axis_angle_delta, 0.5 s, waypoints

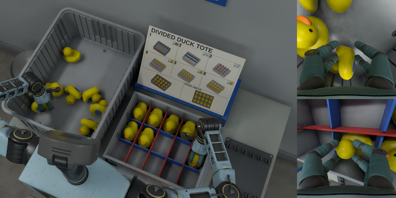R 382 -309 67, -36 0 -93, 93 0 -36, 28, tips 19 -23 130, 19 21 131, -19 20 130, -19 -22 131. L 363 418 44, 2 -7 -100, -84 -54 2, 34, tips 18 25 131, 19 -25 131, -19 -27 131, -19 27 131. Base. Camera -112 -323 1699, 37 18 -91, 40 -92 -1

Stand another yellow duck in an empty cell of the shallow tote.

right position: 1.5 0.8 4.1; rotation: 0.39 0.04 -0.92 6.1; gripper: 4.9; thumb: -0.1 -0.9 0.1; index: 0.0 1.1 0.0; middle: 0.0 1.3 0.0; ring: 0.0 -1.0 0.0
left position: 0.0 0.1 1.3; rotation: -0.61 0.15 -0.78 0.3; gripper: 0.4; thumb: 0.0 -1.1 -0.4; index: 0.0 2.0 -0.7; middle: 0.0 2.0 -0.7; ring: 0.0 -2.0 -0.7
base: 0.0 0.0 0.0
